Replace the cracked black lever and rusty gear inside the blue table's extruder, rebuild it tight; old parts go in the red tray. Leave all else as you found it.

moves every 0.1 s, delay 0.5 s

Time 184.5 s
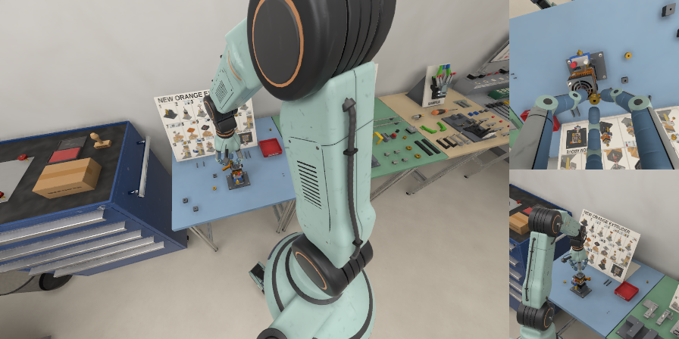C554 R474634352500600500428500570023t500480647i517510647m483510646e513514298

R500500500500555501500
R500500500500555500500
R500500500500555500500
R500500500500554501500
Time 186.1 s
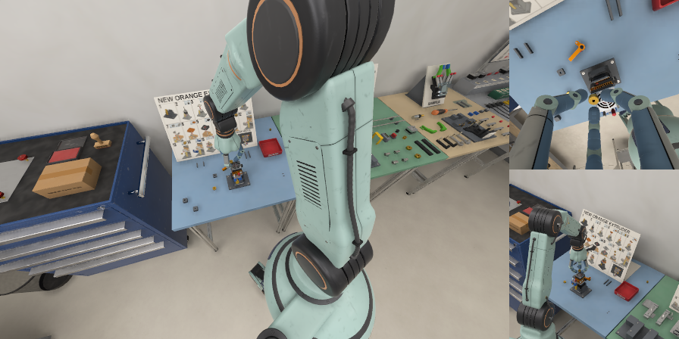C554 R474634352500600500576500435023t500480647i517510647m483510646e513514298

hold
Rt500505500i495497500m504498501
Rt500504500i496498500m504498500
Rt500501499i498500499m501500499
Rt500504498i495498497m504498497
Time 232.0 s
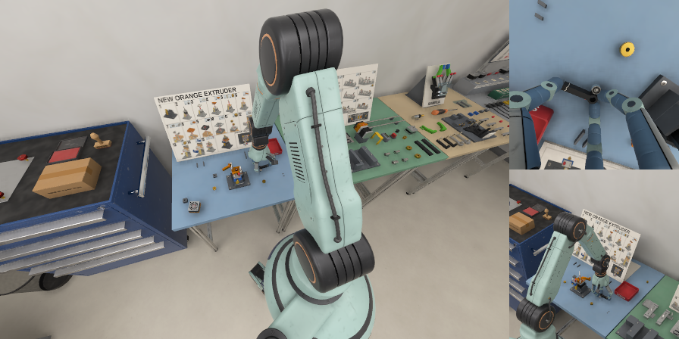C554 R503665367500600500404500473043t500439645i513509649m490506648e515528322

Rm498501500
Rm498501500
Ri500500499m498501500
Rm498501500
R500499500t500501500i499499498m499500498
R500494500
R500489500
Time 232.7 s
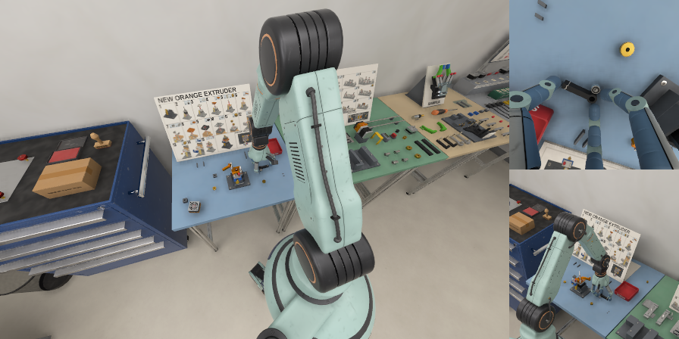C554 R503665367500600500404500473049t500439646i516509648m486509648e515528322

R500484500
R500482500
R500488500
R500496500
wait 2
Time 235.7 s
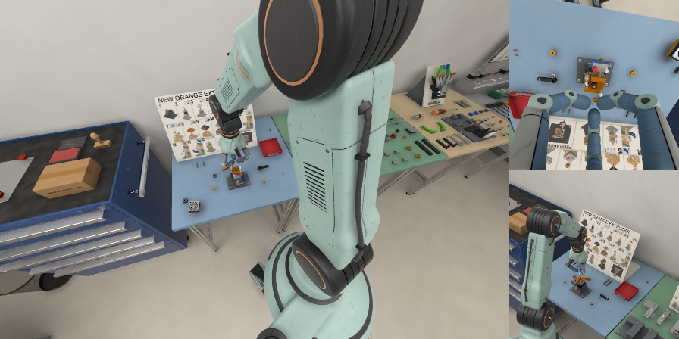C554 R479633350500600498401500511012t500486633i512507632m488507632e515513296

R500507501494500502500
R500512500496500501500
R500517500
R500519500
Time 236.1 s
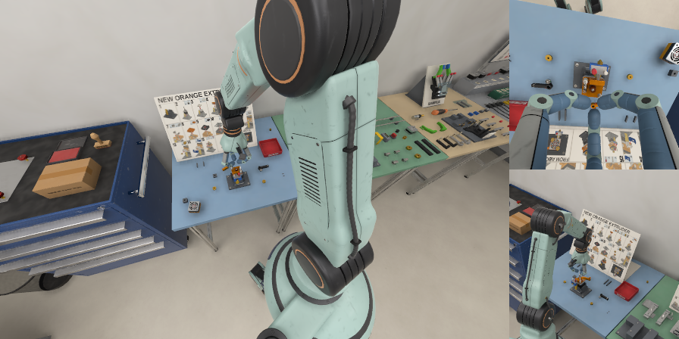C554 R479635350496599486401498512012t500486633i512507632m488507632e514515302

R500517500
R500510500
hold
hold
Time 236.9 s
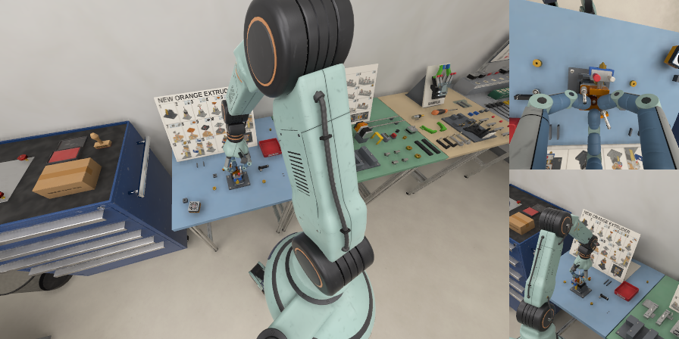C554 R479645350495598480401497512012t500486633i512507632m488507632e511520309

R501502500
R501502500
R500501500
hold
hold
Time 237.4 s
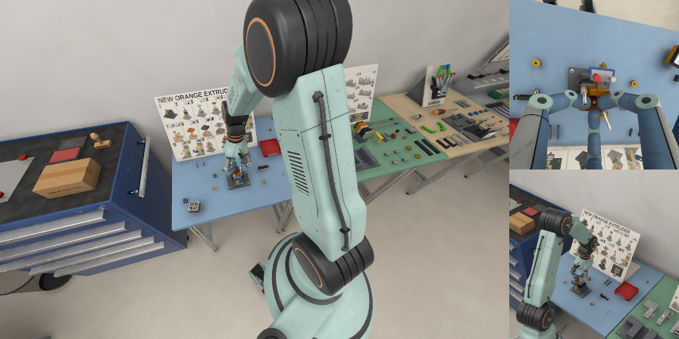C554 R479646350495598480401497512012t500486633i512507632m488507632e511521309

hold
Rt500502500i498499500m502499500
Rt500505500i496498500m504498500
hold
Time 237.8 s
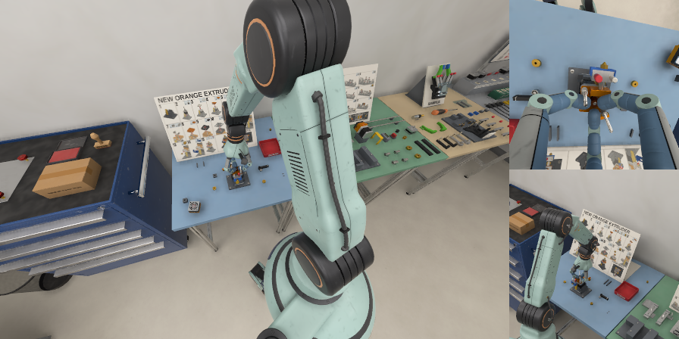C554 R479646350495598480401497512012t500486633i512507632m488507632e510521310

Rt500505500i496497500m504497500
Rt500499500i500500499m504497500
Rt500501499i498498499m501499499
Ri498498498
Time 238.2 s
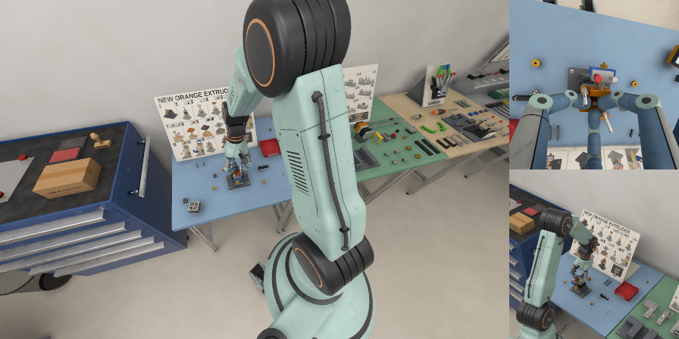C554 R479646350495598480401497512011t500487633i511507632m489507633e510521310

hold
hold
hold
hold
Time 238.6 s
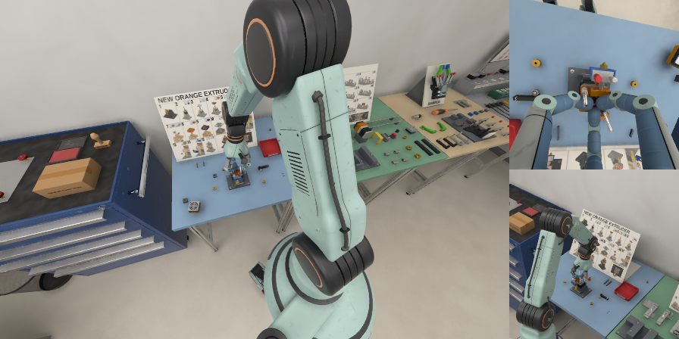C554 R479646350495598480401497512006t500489633i511506633m492505633e511521310

R500500499502499500500
R500500499504497499500
R500499500505497499500
R499499500505497499500
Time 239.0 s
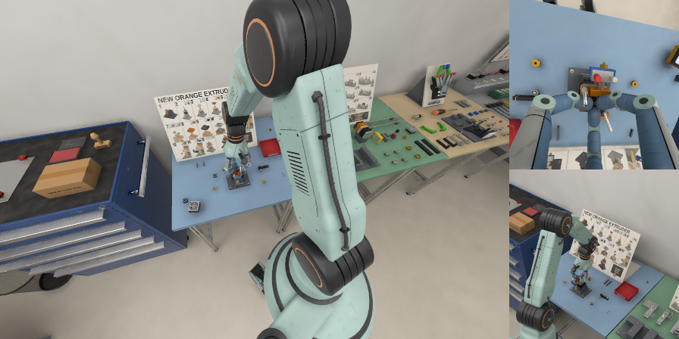C554 R479646350495598480401497512006t500489633i510506633m492505632e510521310

R499499499505497499500
R500499499505497499500
R500499500504498500500
R500499500504498499500
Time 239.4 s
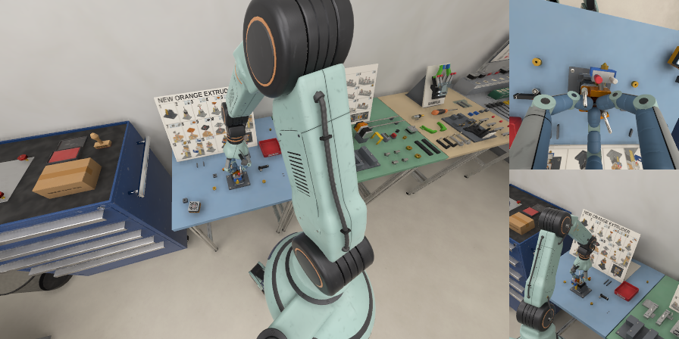C554 R479646350496599483400497509006t500489633i510506633m492505632e511520308

R500499499505497499500
R499499499505497499500
R500498499504498499500
R500497500504498499500
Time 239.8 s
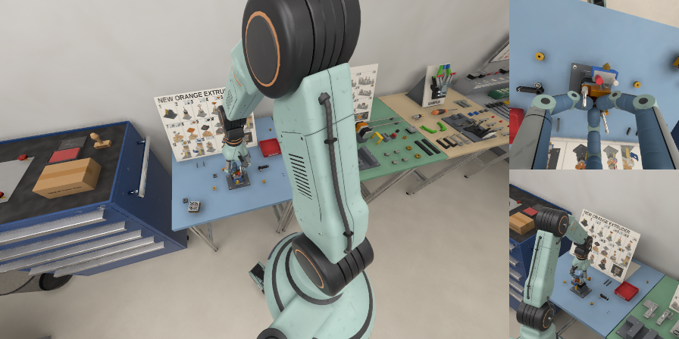C554 R479646350498600491400498505006t500489633i510506633m491505632e511518305

R500495500
R500492500
R500486500
R500480500
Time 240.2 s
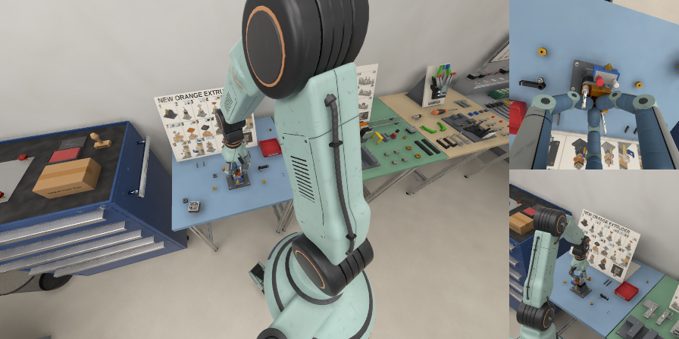C554 R479645349499600498400499500006t500489633i510506633m491505632e511516302

R500479500
R500480500
R501488500
hold
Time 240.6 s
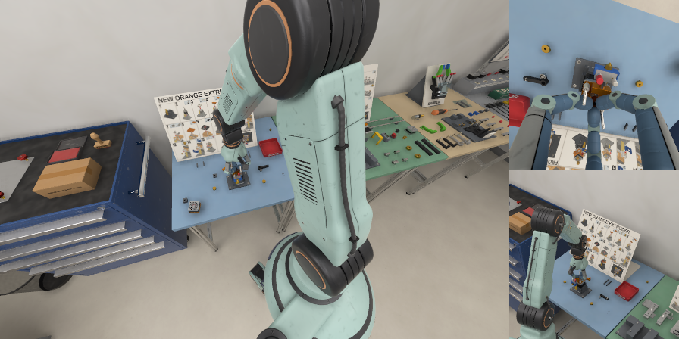C554 R479642349500600500400500499006t500489633i510506633m491505632e513515299

hold
hold
R503501504500499500500
R508502510500498500500
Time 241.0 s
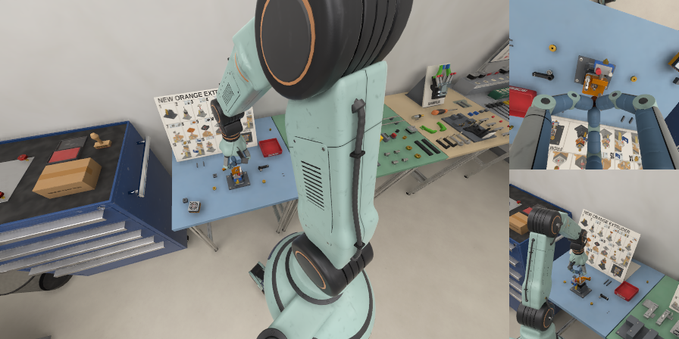C554 R479633350500600500400500499006t500489633i510506633m491505632e516512295

R516508521500498500500
R524514531500497500500
R529518536500496499500
R531519538501496499500
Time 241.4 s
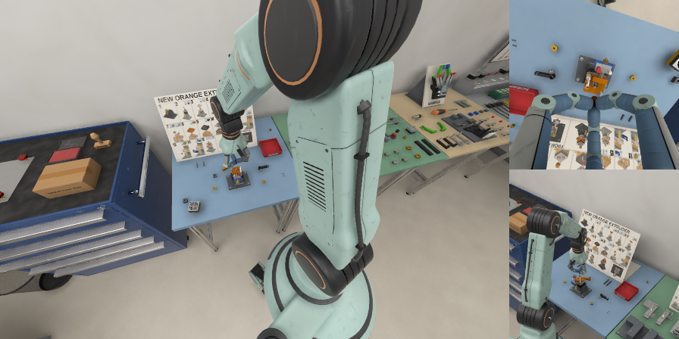C554 R479633350500600500400500499006t500489633i510506633m491505632e516512296

R531519539501496500500
R531519539501496500500
R532519540501496499500
R531519539501496499500
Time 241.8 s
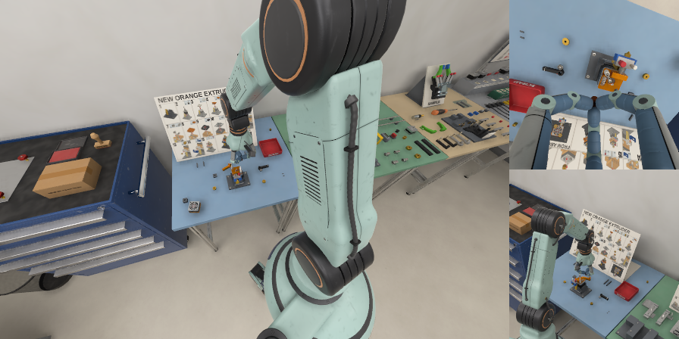C554 R487638360500600499400500495006t500489633i510506633m491505632e516516305

R530519538501496500500
R529518535501496500500
R521516526501497499500
R513513516
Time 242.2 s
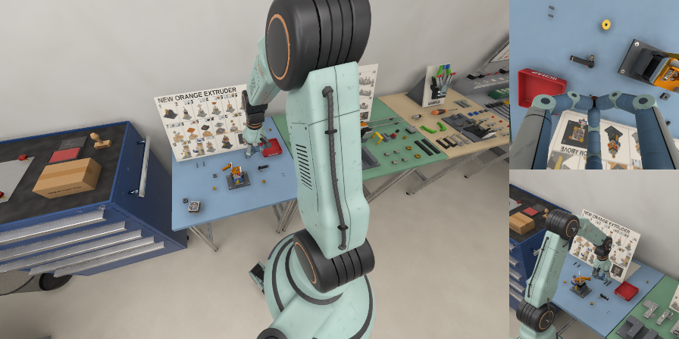C554 R501646377500600499401500489006t500489633i510506633m491505632e518524318

R505507507501499500500
R501502502
hold
hold
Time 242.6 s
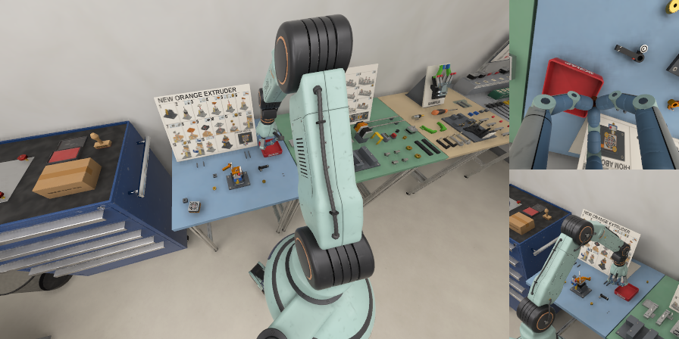C554 R514655394500600500402500482006t500489633i510506633m491505632e522533330

R500507502
R500515504
R499519504
R499517502
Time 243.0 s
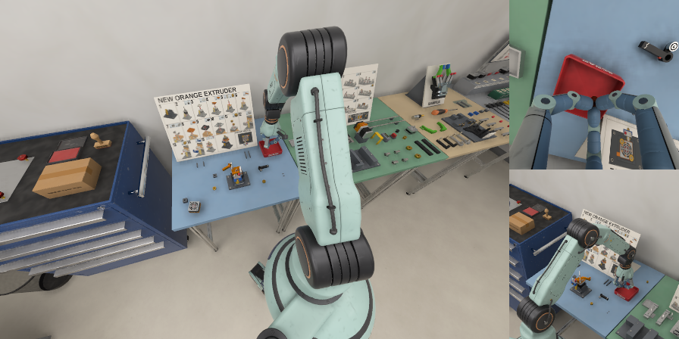C554 R516657396500600500402500481006t500489633i510506633m491505632e523535332

R500510500
hold
hold
R500500500
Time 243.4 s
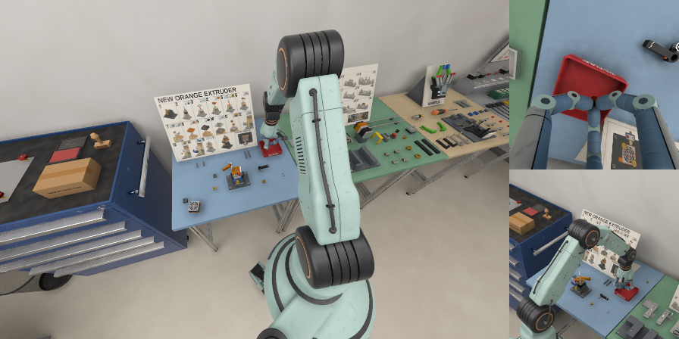C554 R516661397500600500402500481006t500489633i510506633m491505632e523539335

hold
R500501500
R500502500
R500502500
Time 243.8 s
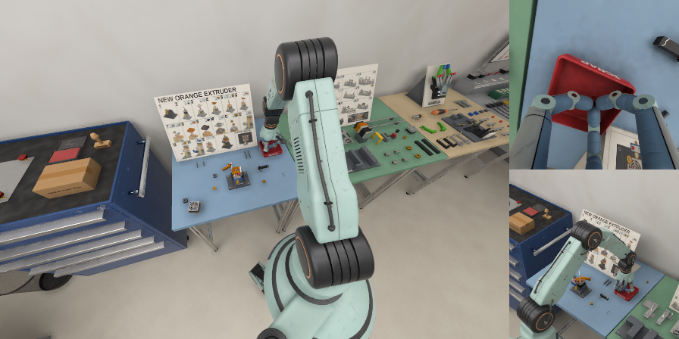C554 R516665397500600500402500481006t500489633i510506633m491505632e523540336

hold
R500502500
hold
R500500500
hold
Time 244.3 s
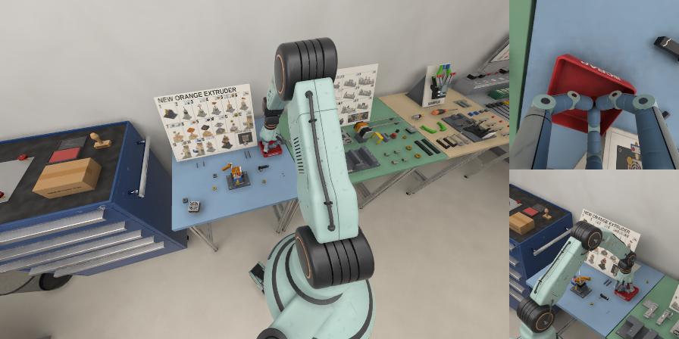C554 R516666397500600500402500481006t500489633i510506633m491505632e523540336

hold
hold
hold
hold
hold
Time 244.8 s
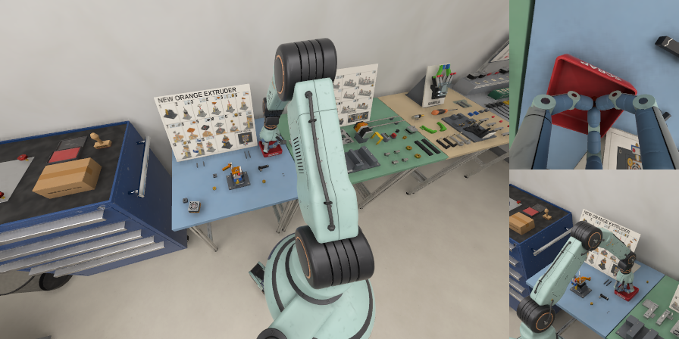C554 R516666397500600500402500481006t500489633i510506633m491505632e523541336

R500499500
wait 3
Ri499500500
Rt500499500i500501500m501500500
Rt500498500i502501500m498501500
Rt500496500i503502500m497502500
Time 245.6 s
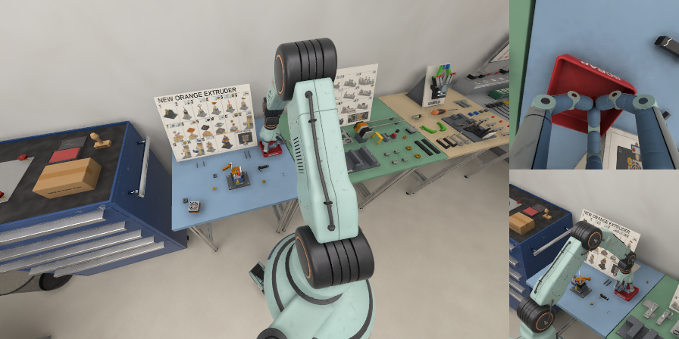C554 R516666397500600500402500481006t500489633i510506633m491505632e523540336

Ri502501500m496502500
hold
hold
hold
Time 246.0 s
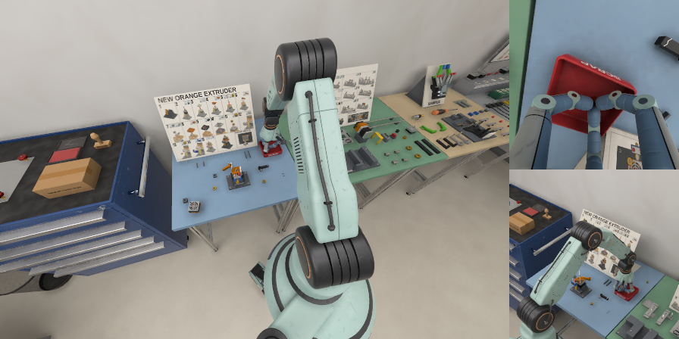C554 R516666397500600500402500481006t500489633i510506633m491505632e523540336

R500497500
R500493500
R500487500
R500481500
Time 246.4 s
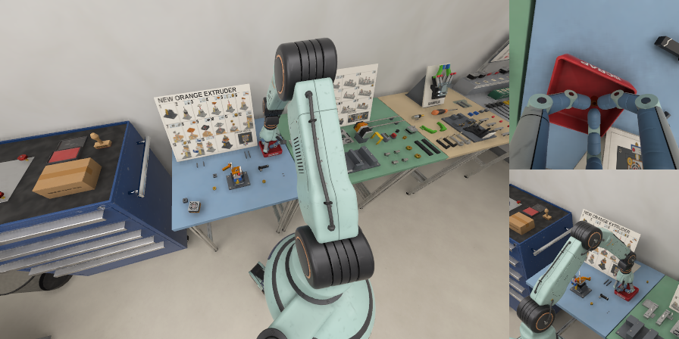C554 R516666397500600500402500481013t500485633i512507633m488507633e523540336

R500483500
hold
R500498500
R500500500
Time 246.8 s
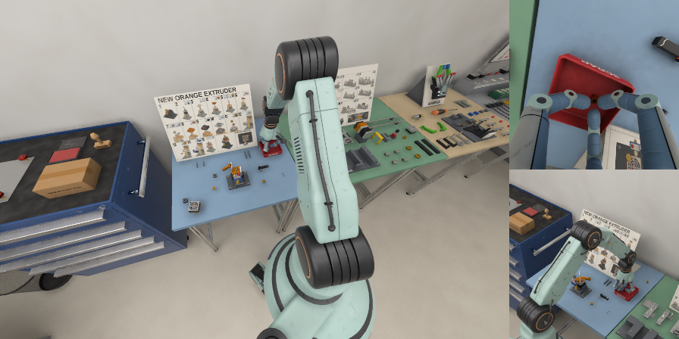C554 R516661397500600501402500481013t500485633i512507633m488507633e523539335

hold
R501499504500503500500t500498500i502501500m498501500
R502497511500508500500
R503495520500514500500
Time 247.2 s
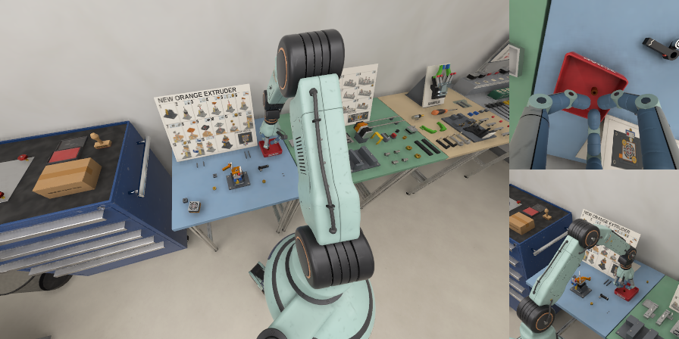C554 R516658397500600501402500481013t500485633i512507633m488507633e523536333

R504493529500520500500
R505493534500523500500
R505494537500525500500
R505497537500525500500
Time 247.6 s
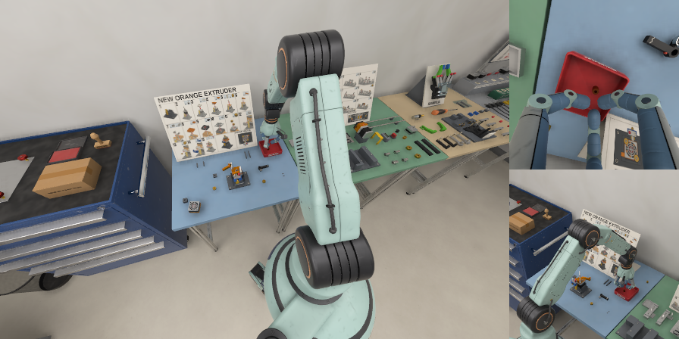C554 R516657401500600500401500490016t500484633i513508633m486508633e523537334

R505500538500525500500
R505503536501524500500
R505507533501523500500
R504510526501518501500
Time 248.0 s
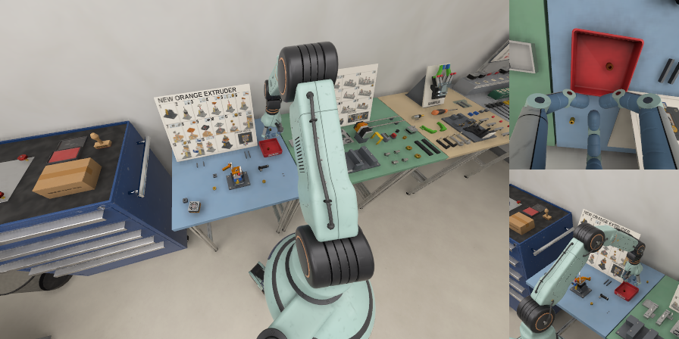C554 R518655414500600500402500520017t500483633i514508633m486508633e525545340

R502512517501511501500
R501509508501506500500
hold
R500501500
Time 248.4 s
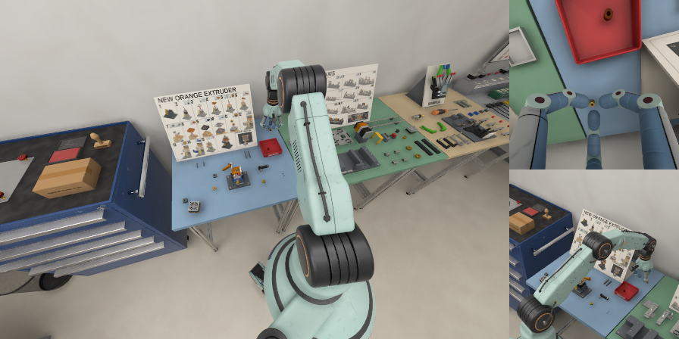C554 R520656429500600499416501554017t500483633i514508633m486508633e527561349

hold
hold
R499507503
R498514504
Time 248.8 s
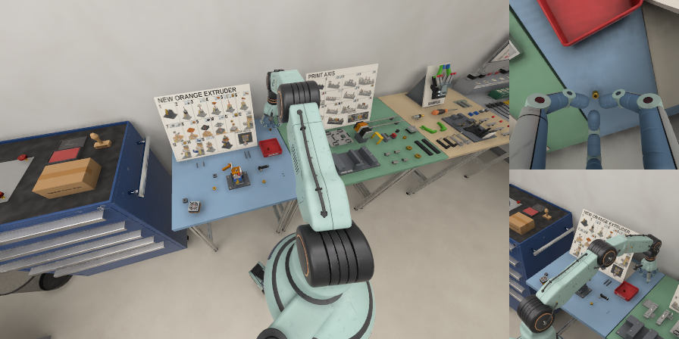C554 R521659434500600500423500564017t500483633i514508633m486508633e527568352

R499517503
R500516502
R500510500
R500503500
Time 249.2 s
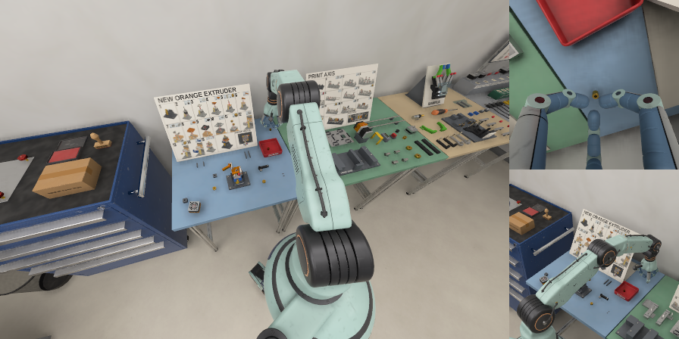C554 R520661435500600500423500564017t500483633i514508633m486508633e527569352

R500500500
hold
Rt500506500i495497500m504498500
hold
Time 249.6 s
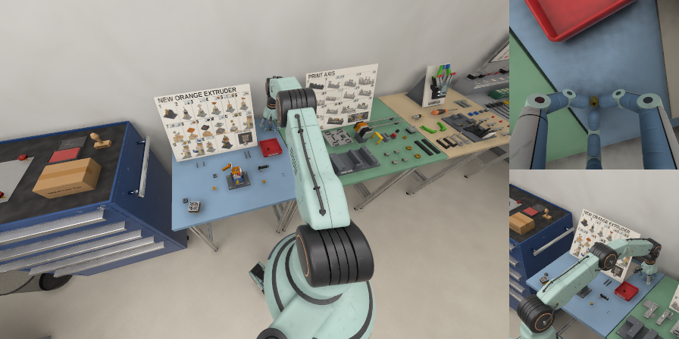C554 R520667435500600500423500563017t500483633i514508633m486508633e527574353

Rm504498500
Rt500505500i495497500m505498500
Rt500505500i495497500m504498500
Rt500505500i495497500m504497500
Rt500501498i498499497m502499498
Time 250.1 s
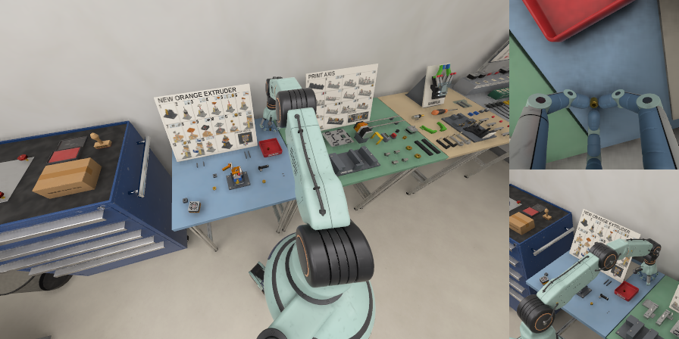C554 R520667435500600500423500563010t500488633i511507633m488507633e527574354

hold
hold
hold
hold
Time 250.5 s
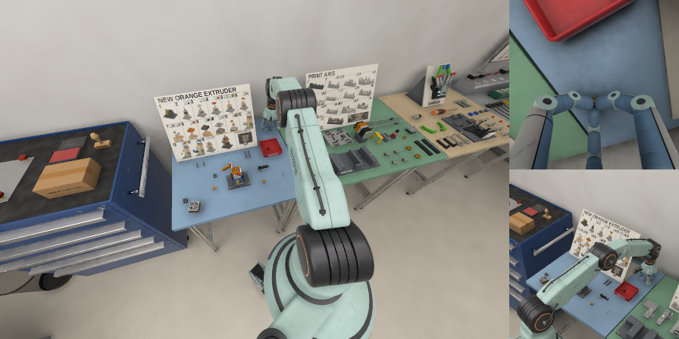C554 R520667435500600500423500563005t500491635i508505635m490506635e527574354

hold
R500497500
R500493500
R500488500
